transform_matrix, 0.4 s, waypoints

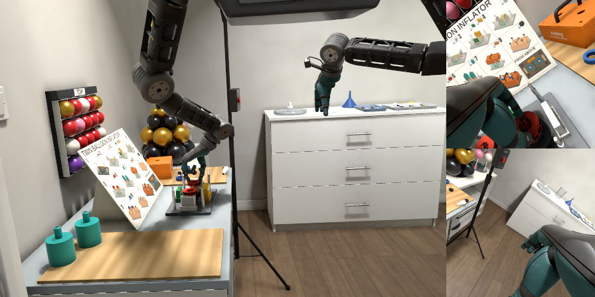R 371 -138 324, 0 0 -100, 100 -1 0, 96, tips 15 -12 123, 21 106 124, 4 106 125, -13 107 122. L 432 325 82, 0 2 -100, 3 -100 -2, 16, tips 14 -25 124, 15 -68 125, 6 -43 74, -10 -40 66. Base. Camera -834 117 476, 97 7 -22, 6 -100 -6
right matrix: 0.009 1.000 0.000 0.371 1.000 -0.009 0.001 -0.138 0.001 0.000 -1.000 0.324; gripper: 0.096; thumb: 0.015 -0.012 0.123; index: 0.021 0.106 0.124; middle: 0.004 0.106 0.125; ring: -0.013 0.107 0.122
left matrix: 1.000 0.030 0.001 0.432 0.030 -0.999 0.018 0.325 0.001 -0.018 -1.000 0.082; gripper: 0.016; thumb: 0.014 -0.025 0.124; index: 0.015 -0.068 0.125; middle: 0.006 -0.043 0.074; ring: -0.010 -0.040 0.066
base: 0.000 0.000 0.000

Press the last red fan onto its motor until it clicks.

right matrix: 0.009 1.000 -0.001 0.370 1.000 -0.009 0.000 -0.139 0.000 -0.001 -1.000 0.324
left matrix: 1.000 0.030 0.000 0.431 0.030 -0.999 0.017 0.324 0.001 -0.017 -1.000 0.082; gripper: 0.007; thumb: 0.015 -0.034 0.122; index: 0.016 -0.062 0.124; middle: 0.006 -0.043 0.073; ring: -0.010 -0.040 0.065
